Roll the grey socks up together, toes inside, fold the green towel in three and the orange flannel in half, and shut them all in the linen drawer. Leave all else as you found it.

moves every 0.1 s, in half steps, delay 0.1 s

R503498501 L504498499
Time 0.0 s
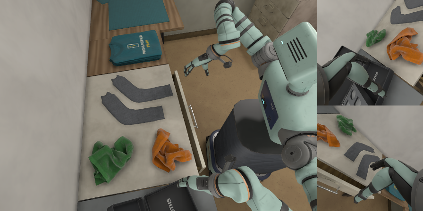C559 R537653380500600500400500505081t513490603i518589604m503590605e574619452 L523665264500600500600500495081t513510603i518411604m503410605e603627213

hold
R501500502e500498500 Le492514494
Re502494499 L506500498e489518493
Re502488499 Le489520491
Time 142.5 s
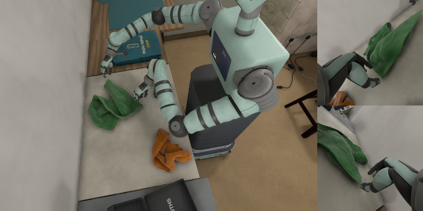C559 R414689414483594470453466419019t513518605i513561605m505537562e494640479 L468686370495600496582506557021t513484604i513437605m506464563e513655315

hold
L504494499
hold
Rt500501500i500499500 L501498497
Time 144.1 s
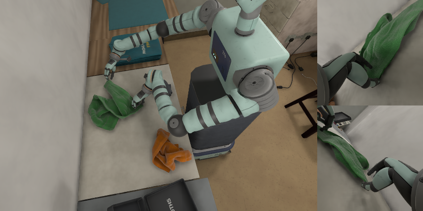C559 R415696413476583449464444425013t513521604i513558605m505536563e500658474 L462701368489599492579513560020t512483604i513438605m506464563e513656316

R494506481 L501502496t501487498i501513497
R495500483 Lt501489498i501510498m500500497
R496498489 Lt501491498i501507498m500500497
R500496494 L501496497t501494499i501505499
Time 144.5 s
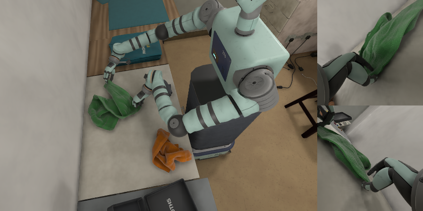C559 R414698409476582448465443426013t513521604i513558605m505536563e498659469 L461702367490599492579513560003t513472602i514450603m506464560e513657316

Lt500497500i500503500m500500497
Lt500499501i500501501
Rt500501500i500499500 Li499500501m500500497
Rt500505500i500495500 Lt500497500i500503500
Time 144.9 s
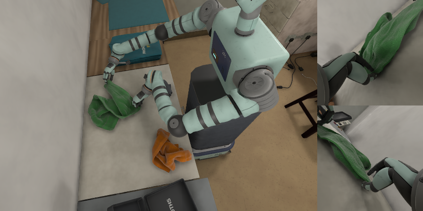C559 R413698408476582448465443426013t513521604i513558605m505536563e498659468 L461702367489599492579513560000t514469602i514452603m506464556e513657316

Lt500499500i500502500m500500498
Ri500495500 L501498497i500500501m500499499
Rt500504500i500495500 Lt499501501m500499500
Ri500495500 Li499499501m500500502
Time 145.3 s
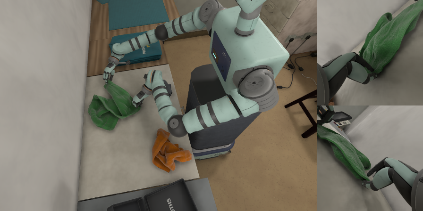C559 R413698408476582448465443426007t513525604i513553605m505536563e498659468 L461702367489599492579513560000t514469603i514453604m506463554e513656316

Rt500504500i501495500 Lt499501501m500500503
Rt500504500i501494500 Lm500500504
Rt500504500i501494500
Rt499504500i500494499 Lm500500503
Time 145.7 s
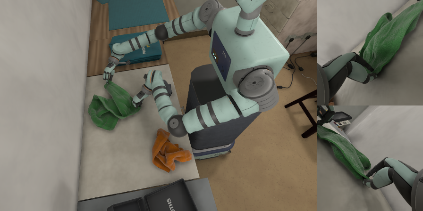C559 R413698408476582448465443426000t513529604i514548606m505536563e498659468 L461702367489599492579513560000t513469604i513451605m506463557e513656316

Rt500504500i501494498
Rt500505500i501494498 Lm499500502
Rt500506500
Rt500504498i500497499 Li500499500
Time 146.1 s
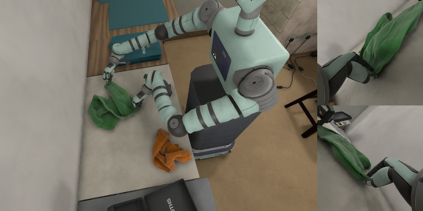C559 R413698408476582448465443426000t513531605i514545606m505536563e498659468 L461702367489599492579513560000t513469604i513451605m505463560e513656316

Rt501510496i502490497m500500498 Lm500500501
Rt501515494i502485494m500500497 Lt500501500
Rt502517494i503484494
Rm500500497
Rm500500497 Li500499501m500500502
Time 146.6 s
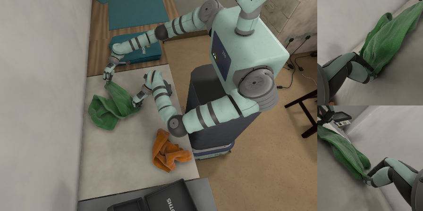C559 R413698408476582448465443426000t513532605i514543606m505536560e498659468 L461702367489599492579513560000t513469604i513451605m505463561e513656316

Ri503485494 L501500497t500499500i500501500
Rm500500497 Lt500494498i501506498m500500499
Lt501489497i502511496m500500497
R501496497m500500497 L501498497t501488496i502512495
L501498497i502511496m500500497
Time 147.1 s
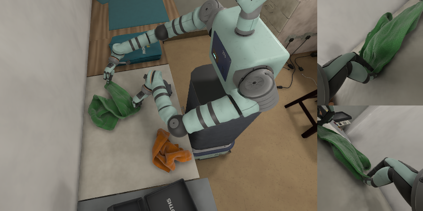C559 R413698408476582448465443426000t513531605i514543605m505536556e498659468 L461702367489599492579513560000t514467603i514452605m505463560e513656316

Rm500500498 Lm500500497
Rm500501498
R504496499 Lm500500497
L501498497
Lm500500498
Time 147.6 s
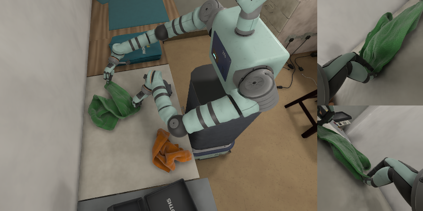C559 R413698408476582448465443426000t513531605i514543605m505537553e498659468 L461702367489599492579513560000t514467603i514453605m505463556e513656316

Lm500500498
Lm500500498
hold
Lm500499498
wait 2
R502490499500502500500 L501492497499500503500
R502484499 L499484496499502503500
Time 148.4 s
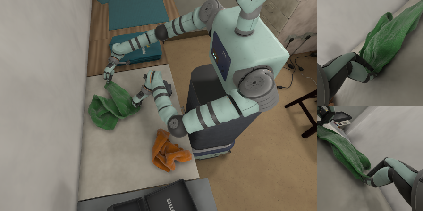C559 R413698408476582448465443426000t513531605i514543605m505537553e498659468 L461702367489599492579514560000t514467603i514453605m505462552e513656316

R503476501500504500500 L497474497499506503500
R503466501500506500500 L494466495497508503500
R503456503502508499500 L491456492497508505500e490474488
R502448506502508499500 L489446493495510506500e487468485
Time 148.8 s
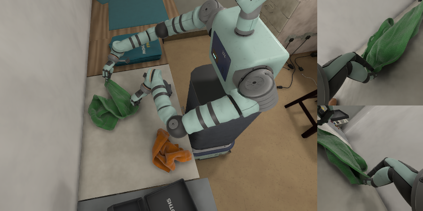C559 R413692409474582450462443427000t513531605i514543605m505537553e499658472 L459696366486599490581517556000t514467603i514453605m505462552e512654314

R500440506502510499500 L487436492496512508500e488464483
R499434504502512499500 L484428490496514508500
R499424504502512499500 L479420488494516508500
R497422505501514497500 L477418488495518510500
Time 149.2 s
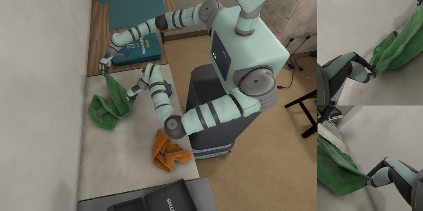C559 R412679410471584453455445429000t513531605i514543605m505537553e499650480 L455682364480597489585523547000t514467603i514453605m505462552e510647310

R495418506501514497500 L475416487495518510500
R495418504502514499500 L472416486497518509500e492446475
R494420502500514500500 L470418484497518509500e494446475
R492422501500514500500 L468420485497516511500e497452478
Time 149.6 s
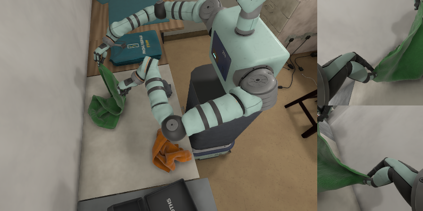C559 R410662412467584458447446434000t513531605i514543605m505537553e497636486 L448664362472595489589530534000t515467603i514452605m505462552e508636305

R492424501500514500500 L466422486497516509500
R489422499500514500500 L464422486497516509500
R489422499501514502500 L464422484499516509500
R489424497499512503500 L461424483499516509500
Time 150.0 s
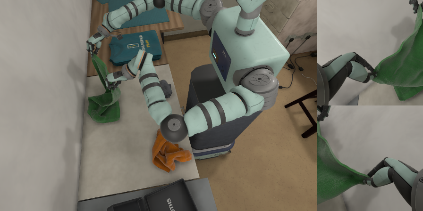C559 R407646412462584462441446440000t513531605i514543605m505537553e496621488 L439647359464593490590537522000t515467603i514452605m505462552e508626301

R488424495498512501500 L461426483499516511500
R489426497500514500500 L462426485499516511500
R489426497501514502500 L460424486501516508500
R489426497499514503500t501517494 L461424483501516508500
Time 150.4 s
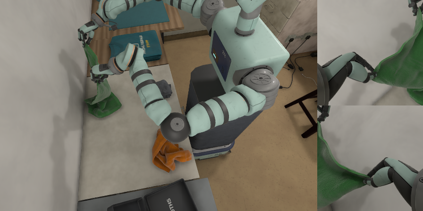C559 R404630412458584465435445447000t513531605i514543605m505537553e495610486 L430631356457590494589543511000t515467603i514452605m505462552e508618298

R489424497499514503500 L461426483499516511500e500466500
R489424497499514503500e492462475 L462426485499516511500e501466502
R489426497499514503500 L462426485501516510500
R489426497501514502500 L461424483501516510500
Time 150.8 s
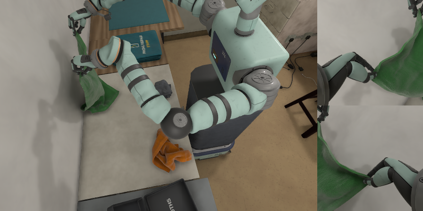C559 R400614412453583469431444454000t513532605i514543605m505537553e494602482 L420614353451587500587549500000t515467603i514452605m505462552e509610298

R489430497501512502500 L464430484501514508500
R491436497498512501500 L468436485501514508500
R492444496498510501500 L473444488501512508500
R495450497501508502500 L476450491501510508500
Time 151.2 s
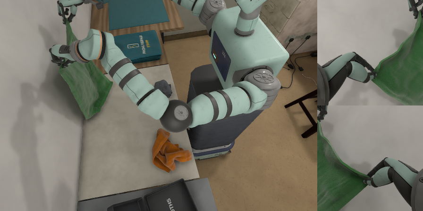C559 R397600412451583473427444461000t513532605i514543605m505537553e493595477 L411600350446584506584554490000t515467603i514452605m505462552e508604301

R496458499501508502500 L481462492502508506500
R497466499501506502500 L487468493501506504500
R499476498501504502500 L492476494501504504500
R501484497 L497482497
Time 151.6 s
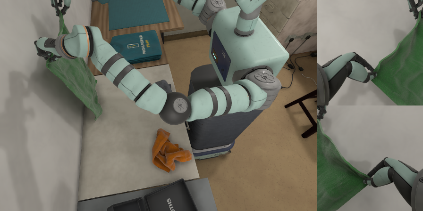C559 R395592412449582476426443465000t513532605i514543605m505537553e492592473 L406592348444582510581557486000t515466603i514452605m505462552e507601305

R502490499500502500500 L501490497
hold
L504498499498502501500
hold
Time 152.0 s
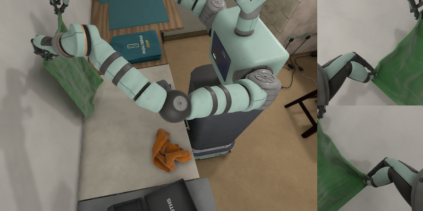C559 R395591412448582476425443466000t513532605i514543605m505537553e492591472 L406591348444582510581557486000t515466603i514452605m505462552e507600306

hold
hold
hold
hold
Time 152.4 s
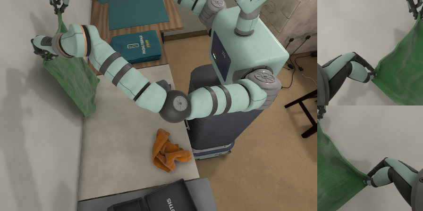C559 R395591412448582476425443466000t513532605i514543605m505537553e492591472 L406591348444582510581557485000t515466603i514452605m505462552e507600306

R506498498 L506496500
hold
hold
hold
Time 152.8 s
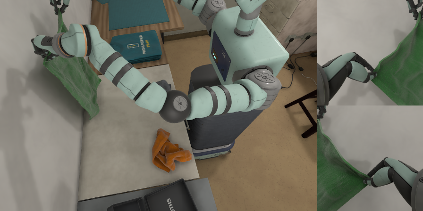C559 R395591412448582476425443465000t513532605i514543605m505537553e492591472 L406591348444582510581557485000t515466603i514452605m505462552e507600306

hold
hold
hold
hold
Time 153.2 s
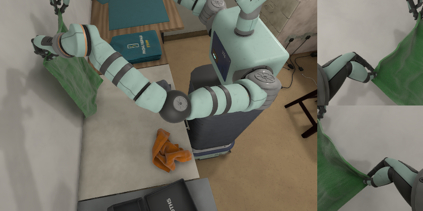C559 R395591412448582476425443466000t513532605i514543605m505537553e492591472 L406591348444582510581557485000t515466603i514452605m505462552e507600306

hold
hold
hold
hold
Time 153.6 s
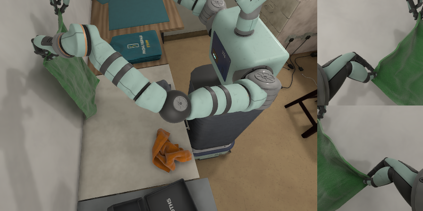C559 R395591412448582476425443466000t513532605i514543605m505537553e492591472 L406591348444582510581557485000t515466603i514452605m505462552e507600306

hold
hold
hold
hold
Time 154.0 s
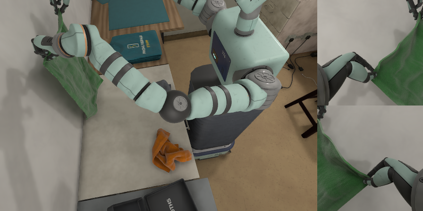C559 R395591412448582476425443466000t513532605i514543605m505537553e492591472 L406591348444582510581557485000t515466603i514452605m505462552e507600306

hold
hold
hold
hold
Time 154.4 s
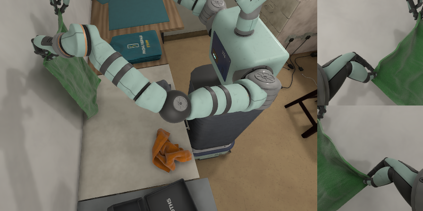C559 R395591412448582476425443466000t513532605i514543605m505537553e492591472 L406591348444582510581557485000t515466603i514452605m505462552e507600306

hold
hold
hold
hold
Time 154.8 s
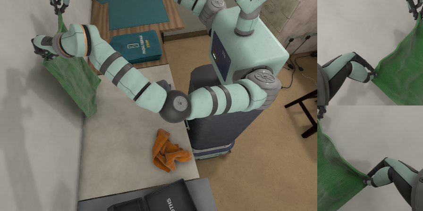C559 R395591412448582476425443466000t513532605i514543605m505537553e492591472 L406591348444582510581557485000t515466603i514452605m505462552e507600306

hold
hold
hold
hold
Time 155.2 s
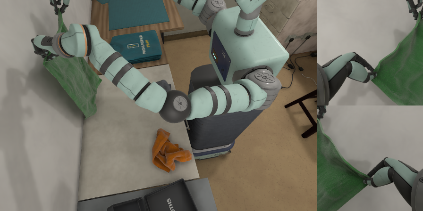C559 R395591412448582476425443466000t513532605i514543605m505537553e492591472 L406591348444582510581557485000t515466603i514452605m505462552e507600306

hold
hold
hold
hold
